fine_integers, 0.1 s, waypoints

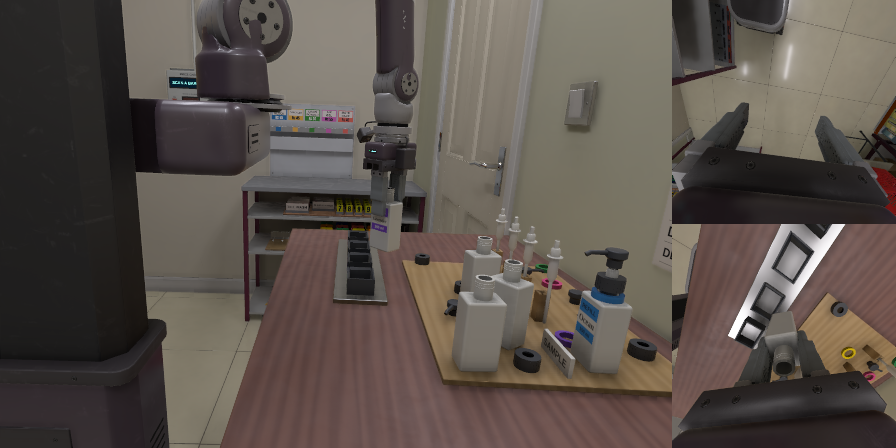R 220 -423 145, 0 0 -100, 66 -75 0, 37. L 443 245 273, 0 0 -100, 0 100 0, 94. Base. Camera -554 -312 310, 97 -2 -25, -1 -100 4
21954,-42322,14497,-29367,-11085,30,3668,44261,24540,27304,-1,-31396,-16,9400,0,0,0

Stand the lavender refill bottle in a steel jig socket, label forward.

23011,-38411,14052,-31339,-1428,49,3071,44240,24575,27303,0,-31406,6,9400,3,-27,-2
